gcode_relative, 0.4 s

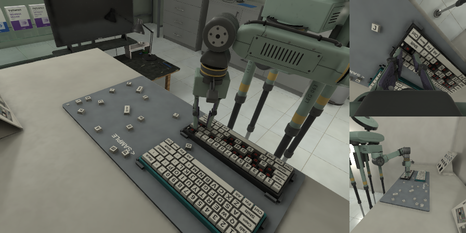R 578 33 63, 0 0 -100, -73 68 0, 26. Camera 949 334 440, -51 -59 -62, -79 60 8

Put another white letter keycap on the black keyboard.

G91 G1 X10.2 Y-81.5 Z-2.5 A0.2 B0.2 C-17.4 S26.0
